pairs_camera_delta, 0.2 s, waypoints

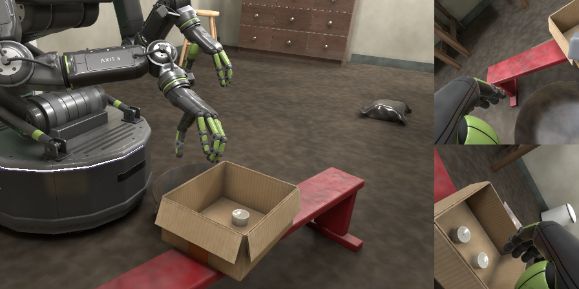R -42 20 804, -11 99 2, 90 11 -41, 69, tips 15 5 125, 21 89 126, 4 89 125, -12 89 122, -27 88 109. L -35 -179 1040, -6 92 39, -91 -21 35, 96, tips 15 12 123, 21 -106 124, 4 -106 125, -13 -107 122, -28 -104 102. Camera 690, 6 -92 -39

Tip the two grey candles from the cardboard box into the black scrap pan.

R: position x=+0 y=+0 z=+0 rotation rx=+0.2 ry=+0.1 rz=+0.1 grip=-1 thumb thumb_x=+0 thumb_y=+1 thumb_z=+0 index index_x=+0 index_y=+1 index_z=+0 middle middle_x=+0 middle_y=+0 middle_z=+0 ring ring_x=+0 ring_y=-1 ring_z=+0 little little_x=+0 little_y=+2 little_z=+0 | L: position x=+0 y=+0 z=+0
